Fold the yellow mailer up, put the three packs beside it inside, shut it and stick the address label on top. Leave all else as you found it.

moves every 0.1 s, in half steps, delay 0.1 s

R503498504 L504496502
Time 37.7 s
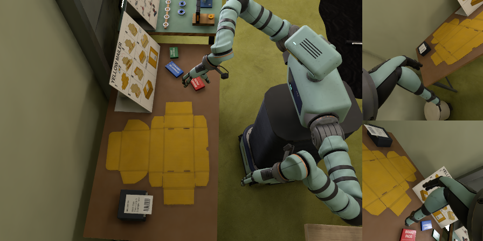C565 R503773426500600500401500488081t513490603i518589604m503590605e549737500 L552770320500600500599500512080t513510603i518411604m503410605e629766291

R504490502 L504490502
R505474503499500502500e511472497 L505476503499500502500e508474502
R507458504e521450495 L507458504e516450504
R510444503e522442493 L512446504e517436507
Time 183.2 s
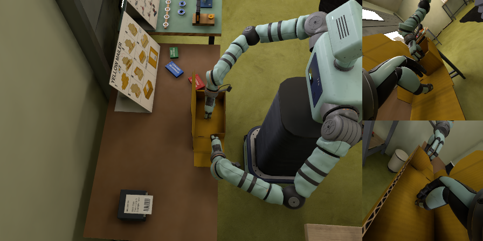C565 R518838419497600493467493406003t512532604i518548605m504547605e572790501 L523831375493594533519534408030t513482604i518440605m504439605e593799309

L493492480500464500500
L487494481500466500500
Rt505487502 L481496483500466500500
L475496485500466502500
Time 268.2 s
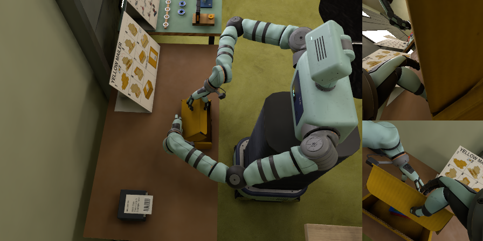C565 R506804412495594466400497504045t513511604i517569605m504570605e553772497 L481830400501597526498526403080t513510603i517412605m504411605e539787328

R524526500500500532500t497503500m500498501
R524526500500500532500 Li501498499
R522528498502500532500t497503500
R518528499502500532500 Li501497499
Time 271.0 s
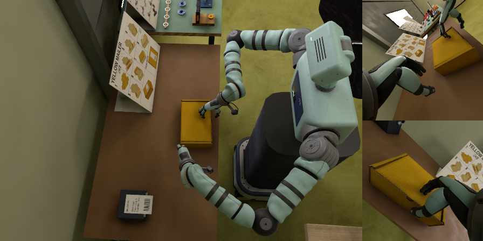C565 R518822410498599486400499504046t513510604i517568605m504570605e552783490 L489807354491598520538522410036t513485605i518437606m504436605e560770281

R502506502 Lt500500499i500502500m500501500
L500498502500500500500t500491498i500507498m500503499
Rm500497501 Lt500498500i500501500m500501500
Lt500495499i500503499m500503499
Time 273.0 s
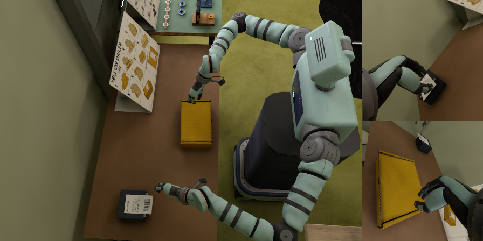C565 R502808427505600503427506432017t513526603i517554605m504556604e556769504 L466803317461592508589540477030t513483605i518440606m504439605e569771275

R486490533500464502500 L473492462505468508500
R491488539496464502500 L484494479500480506500
R495488540496464502500 L498496496
R499488538496464502500
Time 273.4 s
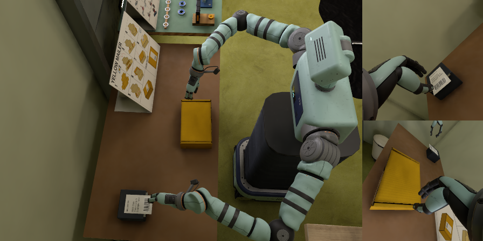C565 R499806434503600503448504415023t512521604i517557605m504557606e559769507 L460802310456590503590544494030t513483605i518440606m504439605e568775276

R501488536496464502500 L502498502500500500500
R501488534496464502500 L502498500
R500490530496468502500
R501494518498482502500
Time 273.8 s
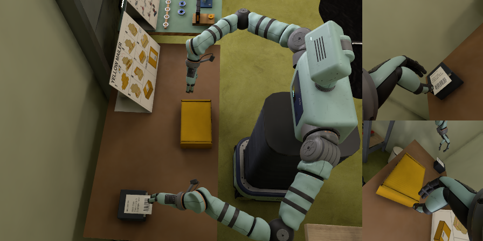C565 R498804442500600500473500404024t512521604i517557605m504557606e560769508 L460802310456590503590544494030t513483605i518440606m504439605e568775276

R502496506500494500500
hold
hold
L504514502501500516500t500498500i500501500
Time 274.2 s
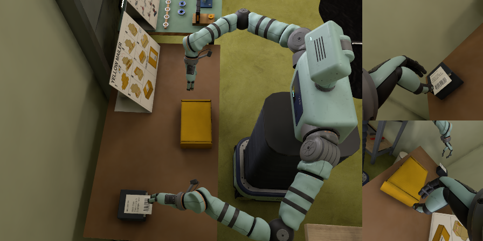C565 R498804443500600500479500402024t512521604i517557605m504557606e560769508 L461803310456590503590544494030t513483605i518440606m504439605e568775276

L504534502502500532500m500501500
L506540500503500538500
L506540500501500538500
L506538500501498538500
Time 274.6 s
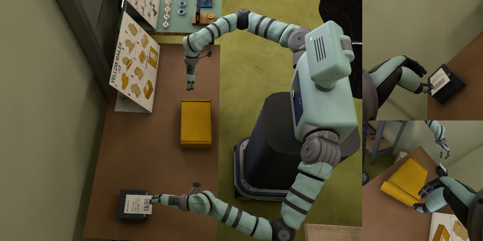C565 R498804443500600500478500402024t512521604i517557605m504557606e560769508 L460809310438578505578563495028t513481605i518441606m504440605e576794281

L500538500503498538500
L484542499503498534500
L468544500500498528500
L464536505499500516500
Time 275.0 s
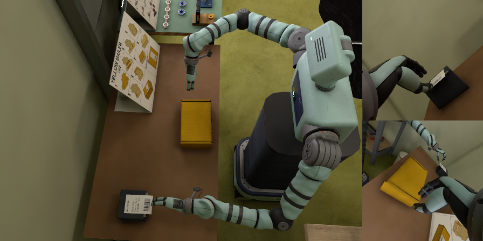C565 R498804443500600500478500402024t512521604i517557605m504557606e560769508 L457818310420560505560580497027t513481605i518441606m504440605e578813299

L470522506
L484506503
hold
L502496502
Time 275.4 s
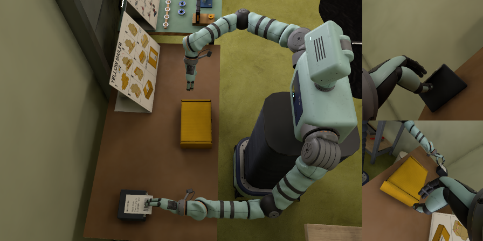C565 R498804443500600500478500402024t512521604i517557605m504557606e560769508 L451823310417556505556583496027t513481605i518441606m504440605e574814305

Lt500496500i500504500m500502500
Lt500494500i500506500m500504500
Li500506500m500504501
Lt499495500i500506500m500504501
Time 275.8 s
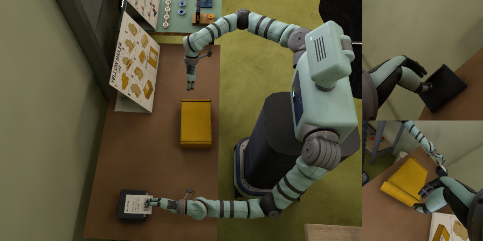C565 R498804443500600500478500402024t512521604i517557605m504557606e560769508 L451823311417556505556583496020t513477605i518445606m504443605e573814305

Lt499495500i500506500m500505500
Lt500495500i500506500m500506500
Lt500494500i500506500m500506500
Lt500494500i500507500m500506500
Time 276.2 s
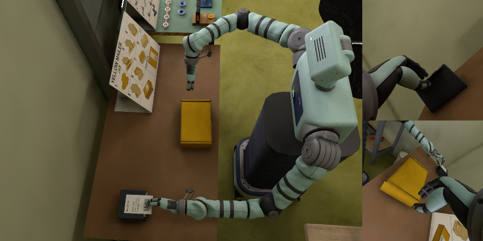C565 R498804443500600500478500402024t512521604i517557605m504557606e560769508 L452823311417556505556583496008t513471605i518452606m504449606e574814305

Lt500494499m500506499
Lt500494499i500502499m500506499
Lt501492497i499507497m500502498
Lt502481492i499515494m500505497
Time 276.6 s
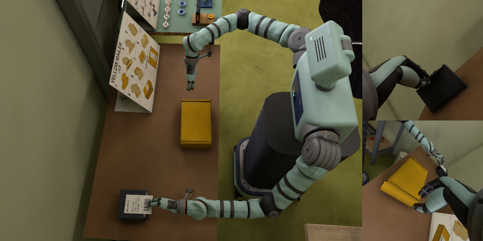C565 R498804443500600500478500402024t512521604i517557605m504557606e560769508 L452823311417556505556583496001t513469605i518454606m504454606e574814305

Lt504471485i498521490m500509495
Lt504471484i496522488m500510494
Lm501510495
Lt504473485i496522488
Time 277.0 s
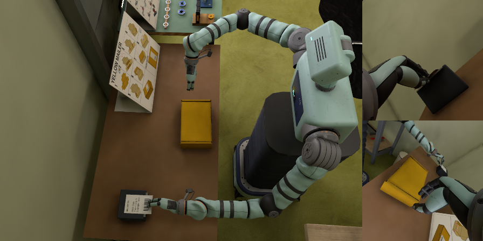C565 R498804443500600500478500402024t512521604i517557605m504557606e560769508 L451822311417555505555583496000t513465604i519456606m502454605e573814305

hold
hold
L504480498500500496500
L506458498500500494500
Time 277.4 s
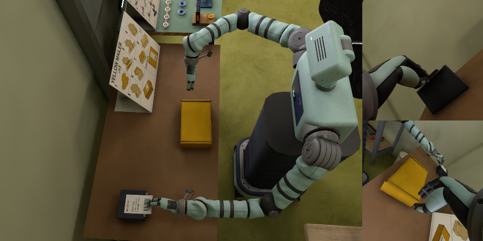C565 R498804443500600500478500402024t512521604i517557605m504557606e560769508 L451822311417556505555583497000t513464604i518456606m505455605e573813304

L512446499499500490500
L514438499499500486500
L516420499499500482500
L524408504499500480500
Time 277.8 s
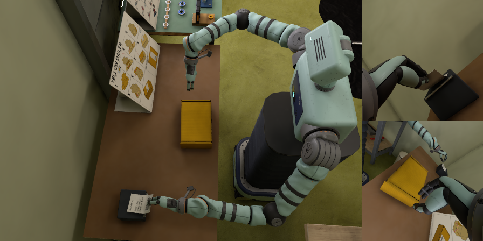C565 R498804443500600500478500402024t512521604i517557605m504557606e560769508 L453810310422563504562578496000t512463603i518458605m505455605e574802289

L544420521499500480500t505475487m499510494
L563438539499500484500
L576460553499500490500e524482476
L581478560e529506490
